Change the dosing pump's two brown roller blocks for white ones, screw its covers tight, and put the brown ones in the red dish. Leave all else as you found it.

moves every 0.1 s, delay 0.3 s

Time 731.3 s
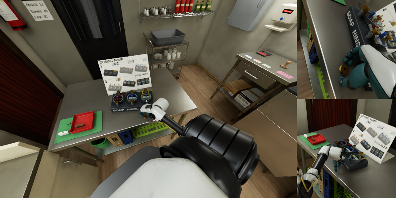C551 R493670343500600501413500549042t515518624i524575625m506575625r490540566l478539559e566628273 E460550

Rt500498500i500501500m500499500
Rt501505498i499497499m500496498r500500499
Rt502513496i499493498m500493497r500500497l501500497
Rt502517495i499492498m500492496
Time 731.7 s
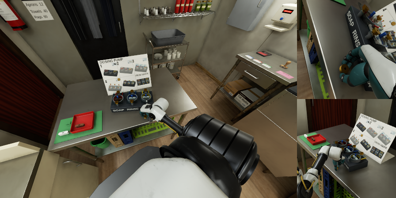C551 R493670343500600501413500549021t515528625i524565625m506564626r490540566l478539559e566628273 E460550

R499496499t501512497i499494499m500494498r500500497
R499492499t500513497i499493499m500493498r500500497l501500498
R499488500i499492498m500494498l501500498
R499486500r500500497l500500498
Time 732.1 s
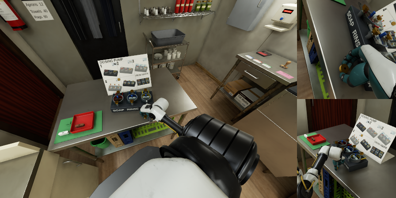C551 R493670343501600501413500549019t516530624i524564625m506562625r490540563l479539557e566628273 E460550

R498485500r500500497l500500498
R498487499
R498491499i499494498r500501497l500501498
R499495500499500500500
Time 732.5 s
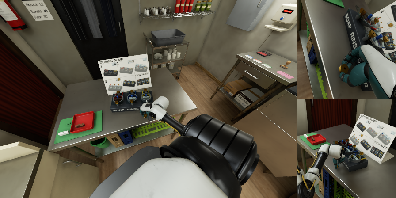C551 R493665343501600501413500549018t515529624i524564625m506562625r490540560l479539554e568626275 E460550

hold
Ri499493498r499501499l500501499
R499499499
R499490501500492500500
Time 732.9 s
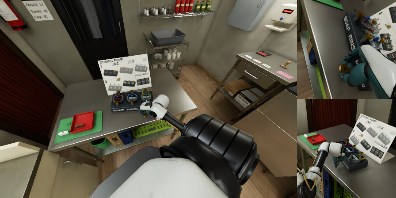C551 R493663343500600500413500549018t515529624i524564625m506562625r490541557l479540552e569625276 E460550

R499475505500479500500r500501499l500501499
R499462510500467500500t500514496
R499457512500461500500t501516495i498492498m499493497r500502499
R499457514500459500500t501518494i498491497m499492496
